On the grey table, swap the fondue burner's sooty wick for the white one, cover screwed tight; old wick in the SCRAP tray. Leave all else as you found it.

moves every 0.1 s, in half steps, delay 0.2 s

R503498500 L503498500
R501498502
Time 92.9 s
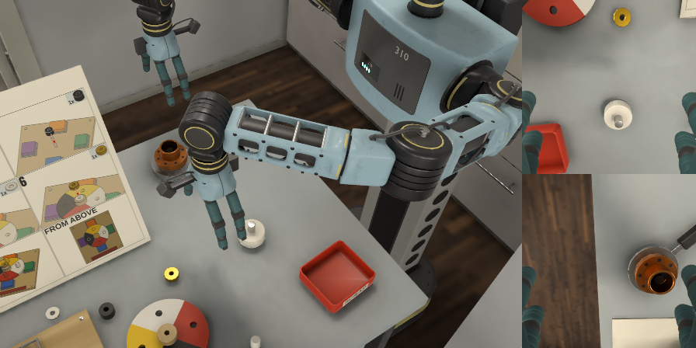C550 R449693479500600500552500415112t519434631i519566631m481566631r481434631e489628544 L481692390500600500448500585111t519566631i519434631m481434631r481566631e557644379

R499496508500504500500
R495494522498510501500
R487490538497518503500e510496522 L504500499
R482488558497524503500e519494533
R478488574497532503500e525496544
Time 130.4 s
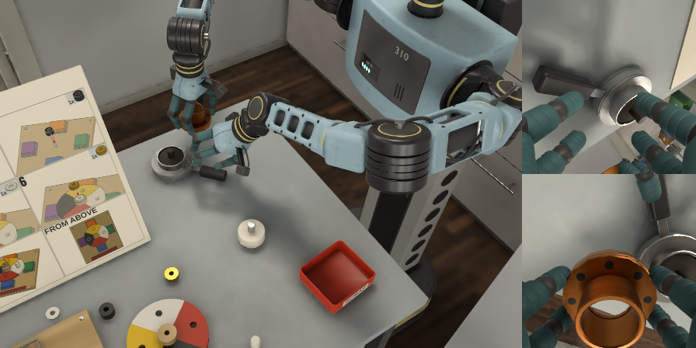C550 R467714475500600497446498416059t519463630i519538631m481539631r481463631e483653551 L470718447440578517420442484039t518528631i519472631m481472631r481528631e552645386

R578528553 L450466517420598525500
R575530545502498499500 L448464519419598524500
R568530537504498499500 L449462520419598524500
R558530528506498501500 L449462520418598522500
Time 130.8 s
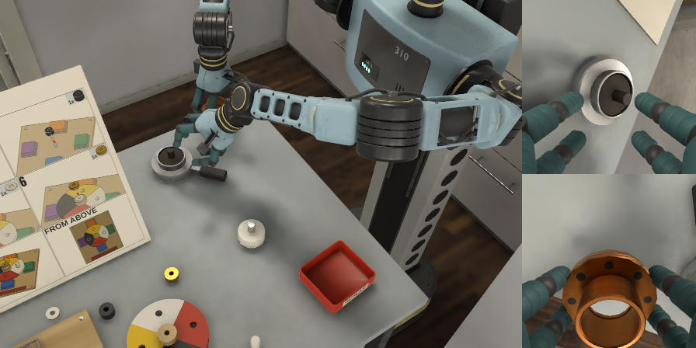C550 R479719484501600496446497416059t519463630i519538631m481539631r481463631e488657561 L462713449439578516439441553039t518528631i519472631m481472631r481528631e549640394

R545532518507498502500 L452466520421594523500
R530532512507498502500 L455472518425588522500
R518536506 L464478516437576517500
R508540504 L469486512447562514500
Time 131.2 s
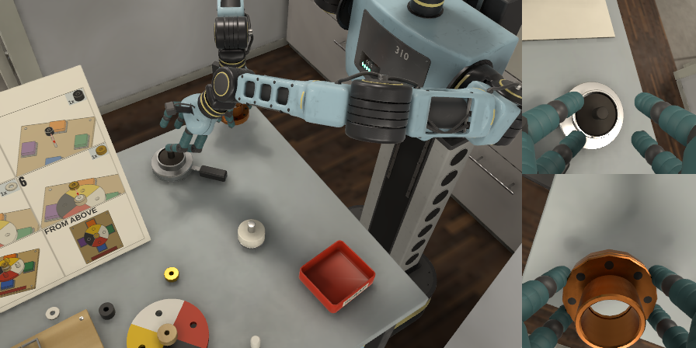C550 R487724488500600499447499415059t519463630i519538631m481539631r481463631e490659563 L453707453438577514486472595039t518528631i519472631m481472631r481528631e546640401

R504538502 L479498509462546510500
R504530502 L485510507473532508500
R503516500e499500498 L493510503484518505500
Re499498498
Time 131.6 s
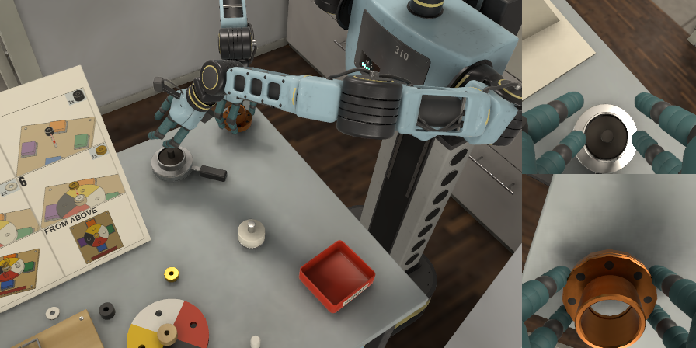C550 R487731488500600500448500415059t519463630i519538631m481539631r481463631e489660563 L448707455437577513517497599039t518528631i519472631m481472631r481528631e544643405

hold
hold
hold
L504514499t500496500i500504500m500504500r500496500
L506530501
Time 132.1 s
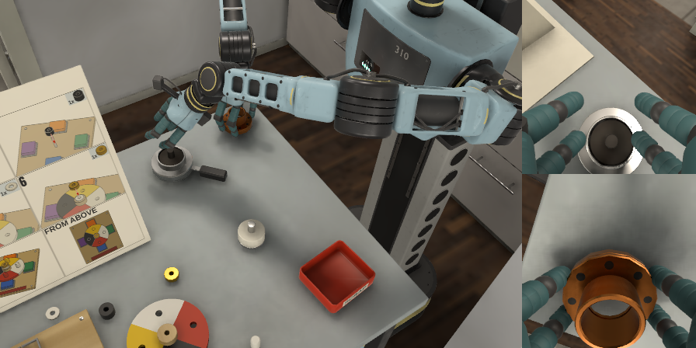C550 R487732488500600500448500415059t519463630i519538631m481539631r481463631e489660563 L447708455437577513520500598039t518528631i519472631m481472631r481527631e543643406

L507548502t501500500i500500501m500501500r500499500
L507556502t500493498i500511497m500511497r500488497
L506550501t500499500i500502500m500501500r500499500e491536502
L506540501t500492498i500512497m500512497r500488497e493536498
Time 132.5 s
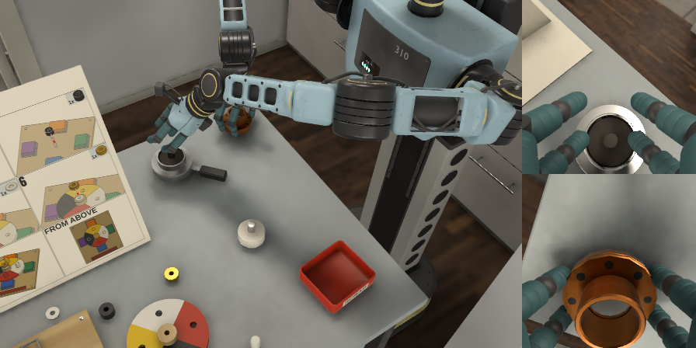C550 R487732488500600500448500415059t519463630i519538631m481539631r481463631e489660563 L448714455437577513520500598032t519524630i519476631m481476630r481523631e542646407

L504532499t500502501i500497501m500497501r500504501e494530499
L504526499
L503518500m500494502
L503508500i500497501
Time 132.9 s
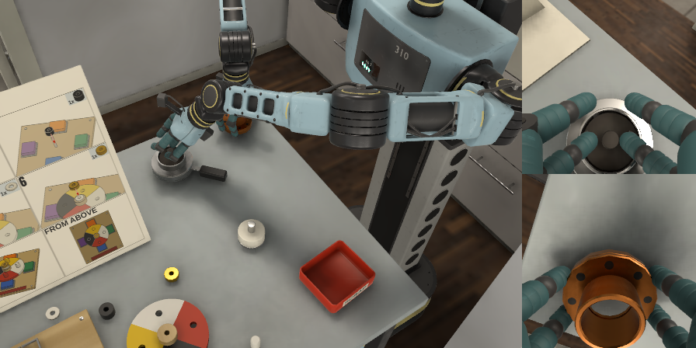C550 R487732488500600500448500415059t519463630i519538631m481539631r481463631e489660563 L448721455437577513520500598027t519523631i519479630m481479630r481521630e541651406

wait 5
L504498499
hold
hold
Lt500496500i500505500m500505500r500496500
L504496499
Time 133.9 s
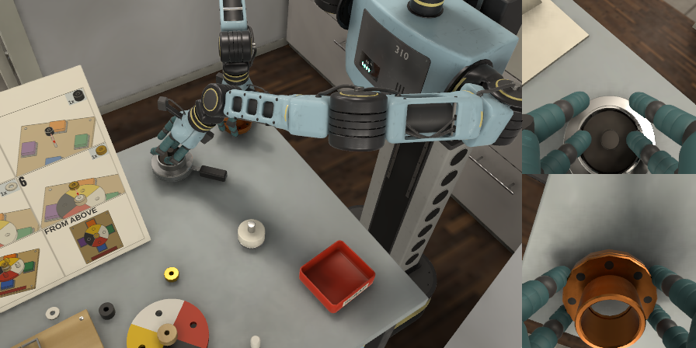C550 R487732488500600500448500415059t519463630i519538631m481539631r481463631e489660563 L448722455437577513520500598030t519523631i519477631m481477631r481523631e541651407

Lt500496500i500505500m500505500r500496500
Lt500496500i500505500m500505500r500496500
L503498500t500496500i500505500m500505500r500496500
Lt500496500i500505500m500505500r500496500
Lt500496500i500505500m500505500r500496500
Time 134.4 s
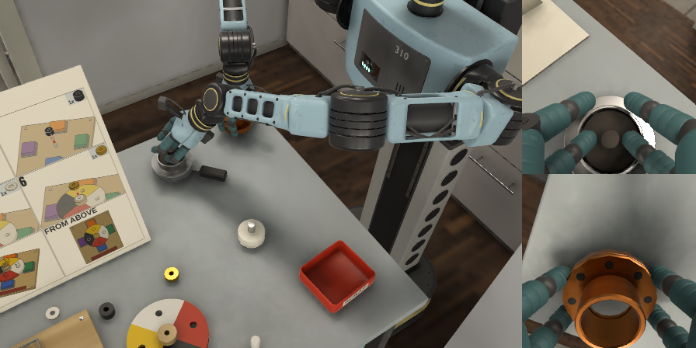C550 R487732488500600500448500415059t519463630i519538631m481539631r481463631e489660563 L448721455437577513520500598017t519517631i519484631m481484631r481518631e541651407

Lt500496500i500505500m500505500r500496500
Lt500496500i500505500m500499500r500501500
Lt500496500i500505500m500499499
Lt500496500i500505500m500499499
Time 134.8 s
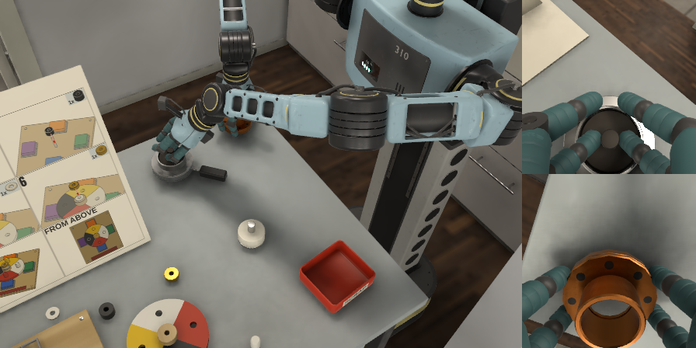C550 R487732488500600500448500415059t519463630i519538631m481539631r481463631e489660563 L448721455437577513520500598008t519513631i519489631m481486632r481516631e541651407

Lt500496500i500505500
Lt500496500
Lt500496500
Lt500498499i500504498m500503499r500496499
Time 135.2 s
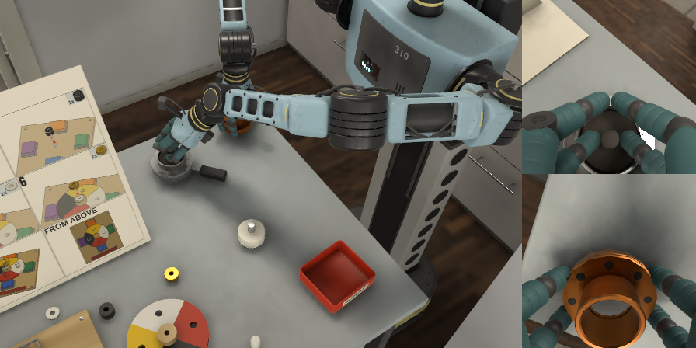C550 R487732488500600500448500415059t519463630i519538631m481539631r481463631e489660563 L448722455437577513520500598000t519508631i519494631m481485631r481517631e541651407

Lt500497498i500506497m500506498r500494498
Lt500497500i500502499m500504500r500496500
Lt500497499i500504498m500502499r500497499
Rt499530493i501454482m501453482r501545483 Lt500496499i500505498m500503499r500496499
hold
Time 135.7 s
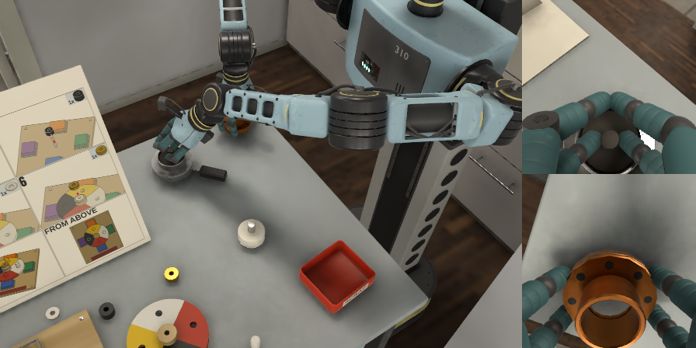C550 R487732488500600500448500415059t519463631i519538631m481539631r481463631e489660563 L448721455437577513520500598000t519506631i519494631m481486631r481515631e541651407

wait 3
Lt500498499
hold
hold
L504484499
L504466499
L504450499i500505498
L506442501
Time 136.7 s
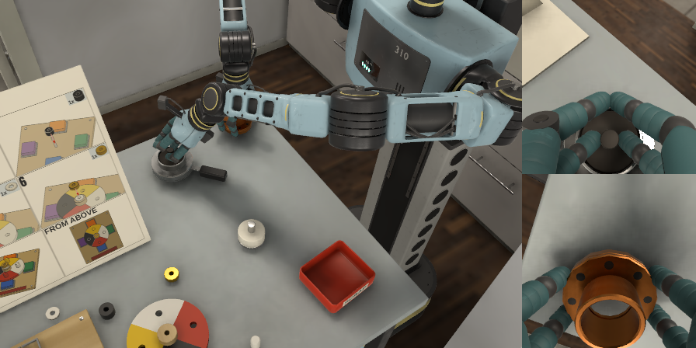C550 R487732488500600500448500415059t519463631i519538631m481539631r481463631e489660563 L448720455437577513520500598000t519507631i519494631m481486631r481515631e541650406

L503442500
L503446500
L503464500i500504498
hold
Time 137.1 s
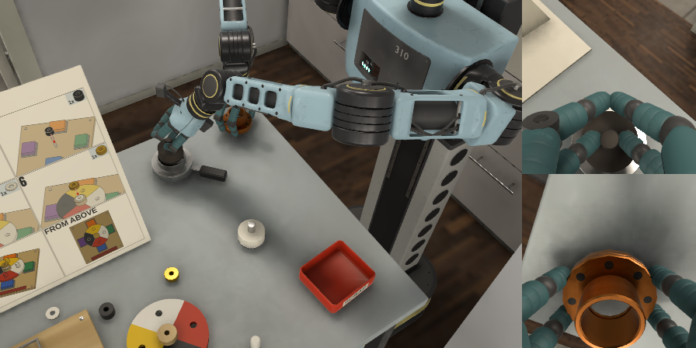C550 R487732488500600500448500415059t519463631i519538631m481539631r481463631e489660563 L448711455437577513520500598000t519507631i519494631m481486631r481515631e543646405

L504492499t500498499
hold
hold
hold
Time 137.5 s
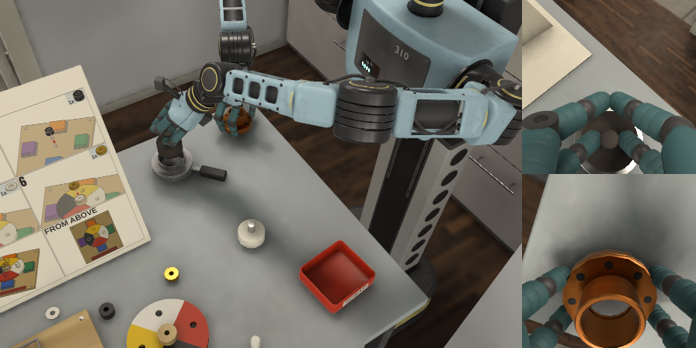C550 R487732488500600500448500415059t519463631i519538631m481539631r481463631e489660563 L448708455437577513520500598000t519507631i519494631m481486631r481515631e543645405

L516492487503492495500
L530486473506480488500
L552476453508462478500
L571470435509446472500
R504498499 L592470416511432468500
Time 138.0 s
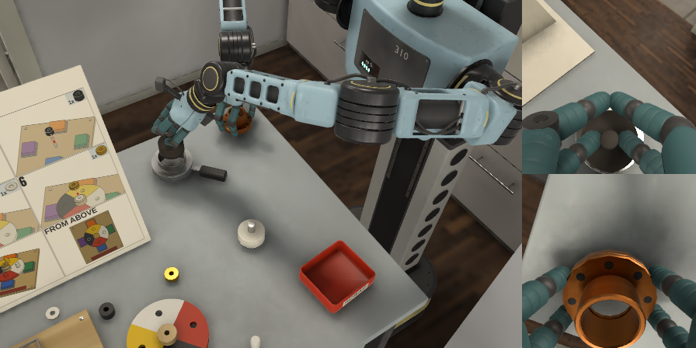C550 R487732488500600500448500415059t519463631i519538631m481539631r481463631e489660563 L451707453439579510514498599000t519507631i519494631m481486631r481515631e544642403

L604472403508424468500t500499499e541440462
L614480396506420469500
L617486390502422473500
L619494389497424477500t500498499
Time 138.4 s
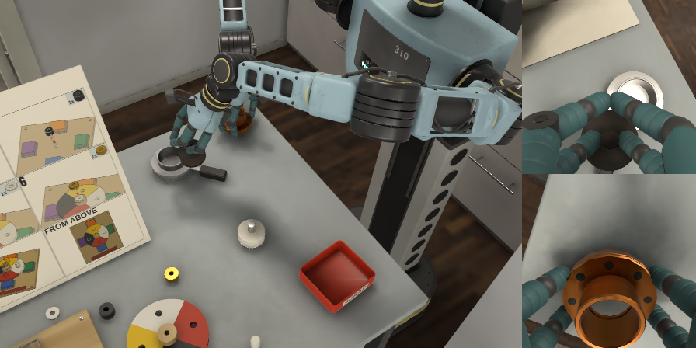C550 R487732488500600500448500415059t519463631i519538631m481539631r481463631e489660563 L465703439452588495476493597000t519507631i519494631m481486631r481515631e551632396

L619500389495428481500
L619504389493430485500e556462461
L619504389491434489500
L620504388488436492500
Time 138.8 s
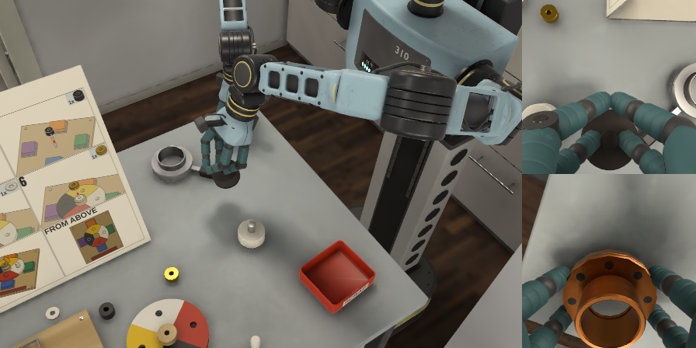C550 R487732488500600500448500415059t519463631i519538631m481539631r481463631e489660563 L484702421469592478438498579000t519508631i519494631m481486631r481515631e560625388

L620504388487438493500
L620504388486440496500
L622504389483440498500
L622502389483440501500e571506445
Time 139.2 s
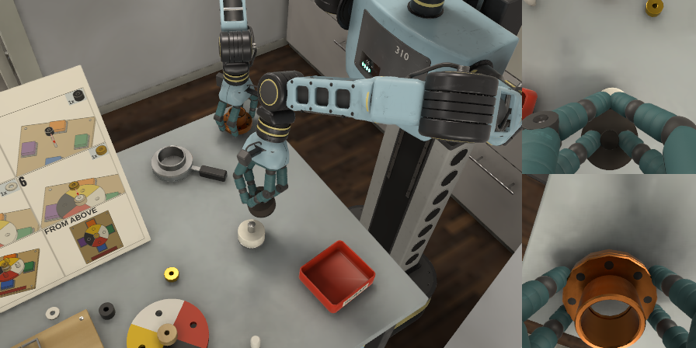C550 R488732488500600500448500415059t519463631i519538631m481539631r481463631e489660563 L504703402483592464415504552000t519508631i519494631m481486631r481515631e572620381

L621500392480440503500e575536427
L621500392477438506500e577556420
L620500394472438507500e576562429
L610502401471442508500
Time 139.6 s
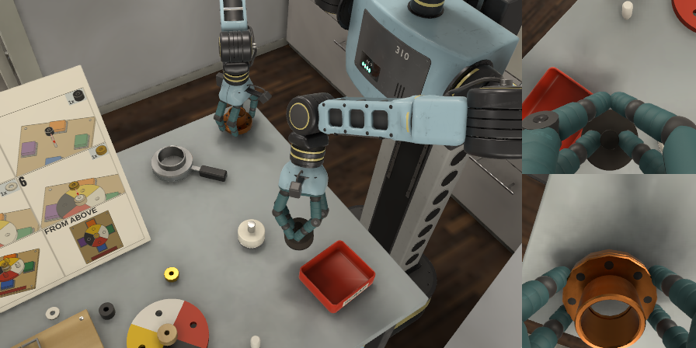C550 R488732488500600500448500415059t519463631i519538631m481539631r481463631e489660563 L523703384496587452402506520000t519508631i519494631m481486631r481515631e585624370

L597506417473450508500
L574516438479462506500
L550522460485474504500
L527520479
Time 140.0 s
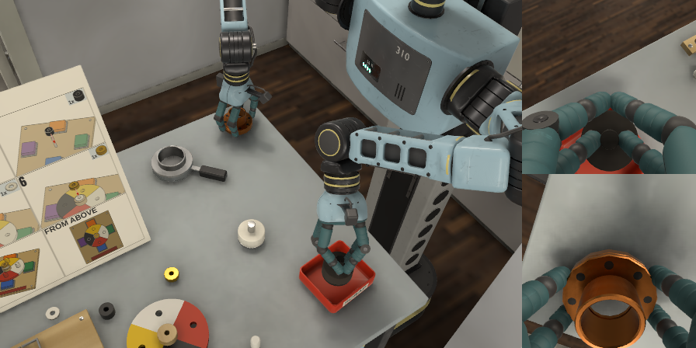C550 R488732488500600500448500415059t519463631i519538631m481539631r481463631e489660563 L541704368508580440401502489000t519508631i519494631m481486631r481515631e596631362

L512512490494494499500
L506504498
hold
hold
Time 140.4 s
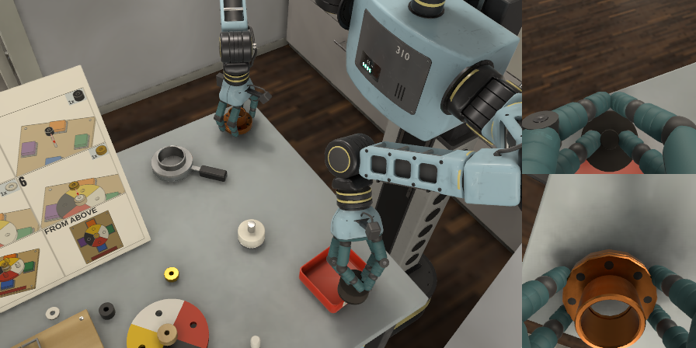C550 R488732488500600500448500415059t519463631i519538631m481539631r481463631e489660563 L545707364513577437402500480000t519508631i519494631m481486631r481515631e597632361

hold
hold
L501500502
hold
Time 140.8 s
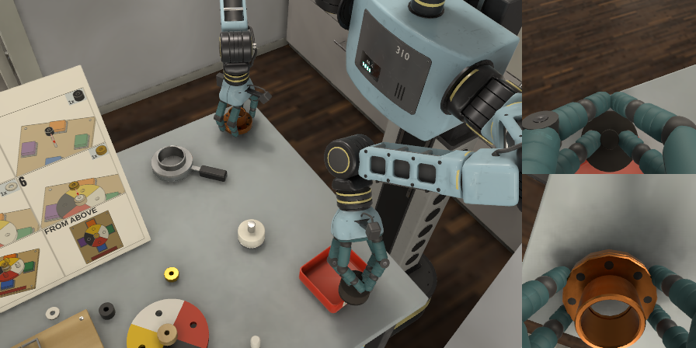C550 R488732488500600500448500415059t519463631i519538631m481539631r481463631e489660563 L546707364513576437402500480000t519508631i519494631m481486631r481515631e597632361

hold
hold
L503500516499500498500
L505500532496498498500
L508500545499500498500
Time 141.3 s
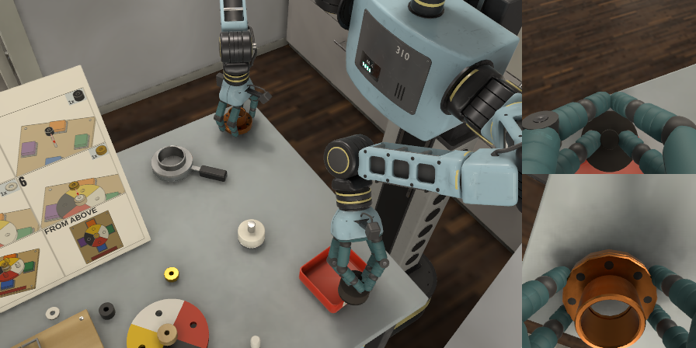C550 R488732488500600500448500415059t519463631i519538631m481539631r481463631e489660563 L545707364513576437402500480000t519508631i519494631m481486631r481515631e596632362

L509498547501500502500
L508498532
L507498518
Li500503498
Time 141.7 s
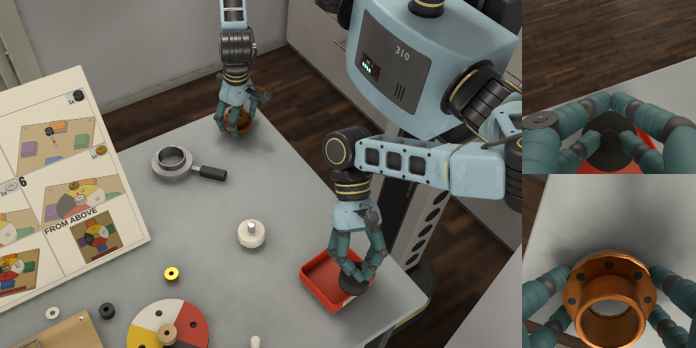C550 R487732488500600500448500415059t519463631i519538631m481539631r481463631e489660563 L546707371513576436402500480000t519508631i519494631m481486631r481515631e592631363

hold
hold
L499514506
L494530512
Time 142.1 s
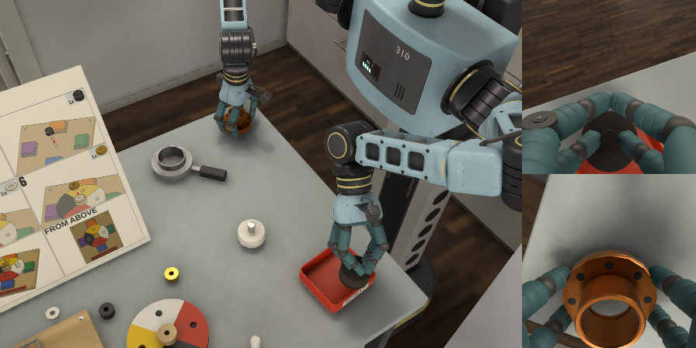C550 R488732488500600500448500415059t519463631i519538631m481539631r481463631e489660563 L546707372513576437402500480000t519507631i519494630m481486631r481515631e592631363

L486548521
L480558529
L483556527e442520514
L489546519e458516511
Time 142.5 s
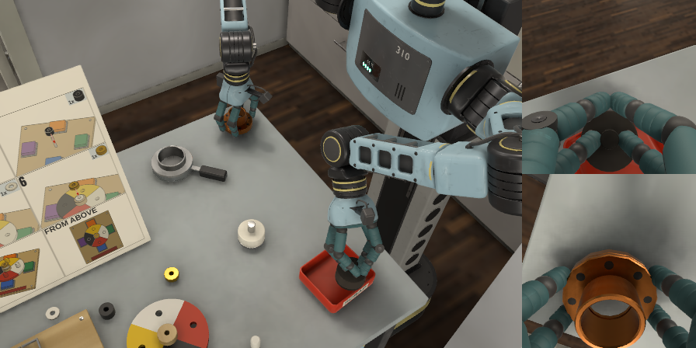C550 R488732488500600500448500415059t519463631i519538631m481539631r481463631e489660563 L544714375513576436402500480000t519507631i519494630m481486631r481515631e585633364

L498536510e475514504
R503498500 L501528504e484512503
L503520500
hold
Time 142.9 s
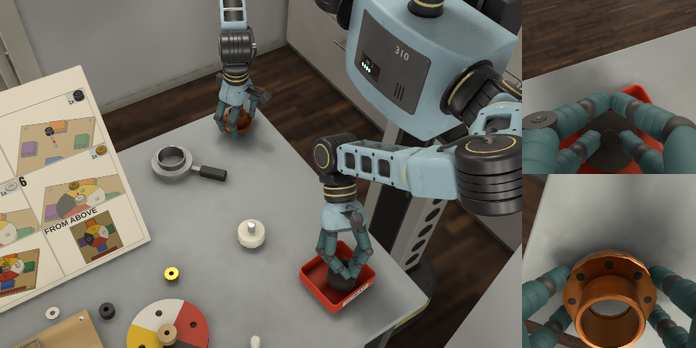C550 R488732488500600500448500415059t519463631i519538631m481539631r481463631e489660563 L543721377513576437402500480000t519507631i519494630m481486631r481515631e579636366

hold
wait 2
Lt500500499i500502499m500502499r500498499
L503498500t500507501i500493501m500498500r500502500
Lt500515501i500484501m500492500r500506500
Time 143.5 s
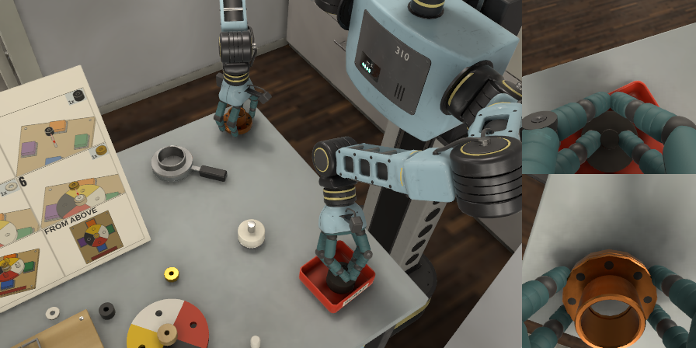C550 R487732488500600500448500415059t519463631i519538631m481539631r481463631e489660563 L543722377513576437402500480000t519508630i519494630m481486631r481515631e578637366

Lt500516501i500482501m500491501r500507501
Lt500510500m500493500r500506500
Lm500496500
Li500498500
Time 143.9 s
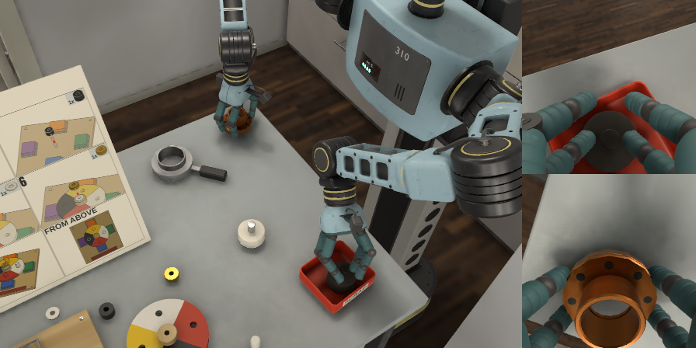C550 R487732488500600500448500415059t519463631i519538631m481539631r481463631e489660563 L543722377513576437402500480029t519523631i519478631m481478631r481521631e578636366

hold
Lt500499500
hold
L503490500
L503476500
L498456501501502502500
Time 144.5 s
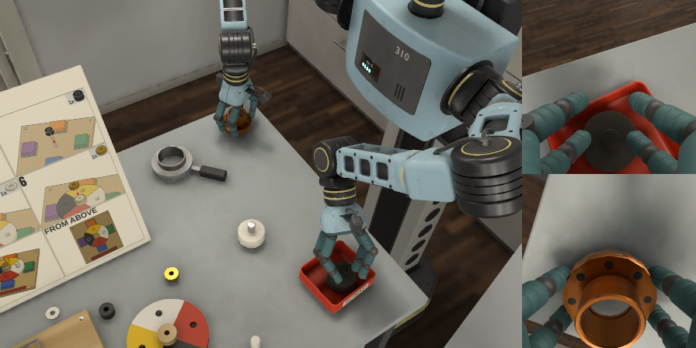C550 R487732488500600500448500415059t519463631i519538631m481539631r481463631e489660563 L543722377513576437402500480031t519523631i519476631m481477631r481523631e579636366

L495438504503504500500
L482428512504514499500
Rr500545482 L460430524509532498500
L432438540512550498500
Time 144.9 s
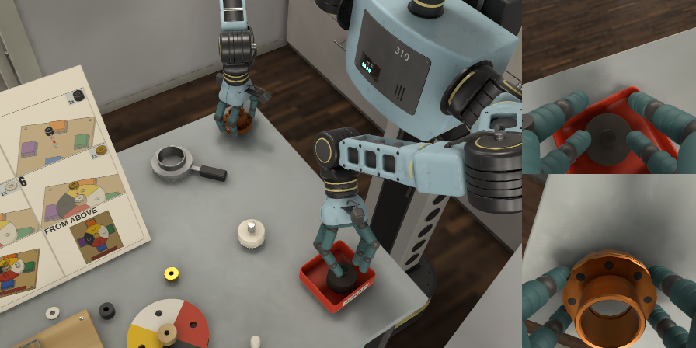C550 R487732488500600500448500415059t519463631i519538631m481539631r481463631e489660563 L542713378511577438401500483031t519523631i519476631m481477631r481523631e583632366

L406450555514566499500e487476518
Rt500529494 L389462566511574501500e470480524
L378472572508576504500e459486528
L375482575504578505500
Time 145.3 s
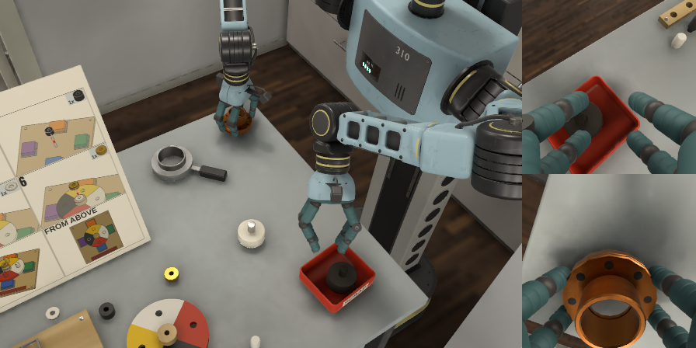C550 R487732488500600500448500415060t519463631i519538631m481539631r481463631e489660563 L527704386492582443401502515030t519523631i519476631m481477631r481523631e581628368

L375492575498580507500
L383504568493578508500
L401518559489574512500
L428532545490560510500
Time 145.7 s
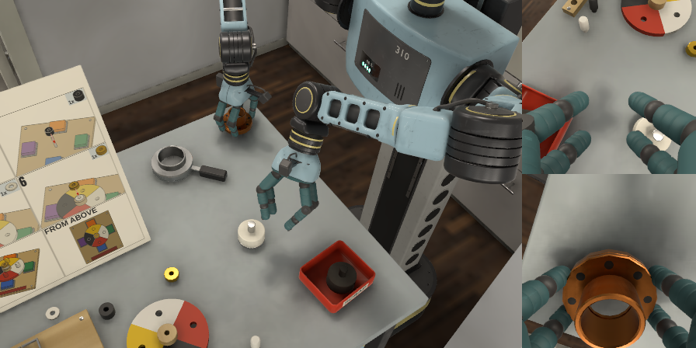C550 R487732488500600500448500415060t519463631i519538631m481539631r481463631e489660563 L504703399464581453420500560030t519523631i519476631m481477631r481523631e573628373

L456542528492542509500
L480538513
L494526505
hold
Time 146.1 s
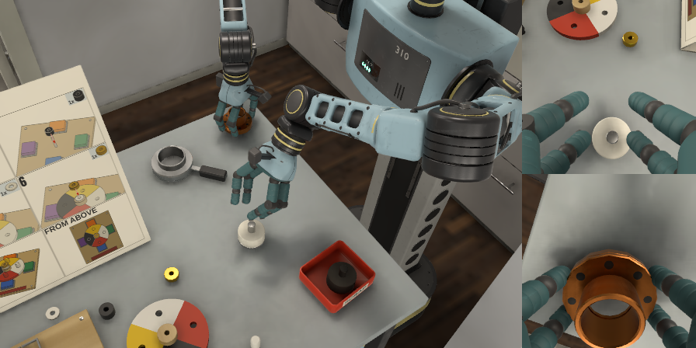C550 R487732488500600500448500415060t519463631i519538631m481539631r481463631e489660563 L496708404452577458435500576030t519523631i519476631m481477631r481523631e568631375

hold
L503500500500502500500
hold
hold
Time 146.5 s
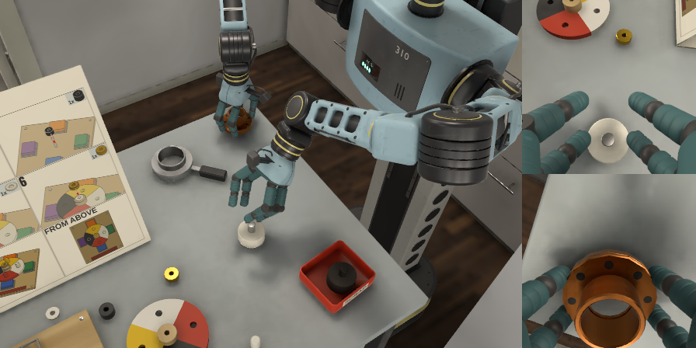C550 R487732488500600500448500415060t519463631i519538631m481539631r481463631e489660563 L495709404450577459436500577030t519523631i519476631m481477631r481523631e567632375

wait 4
L503500497
hold
hold
hold
L503512500
L503528500e487510506
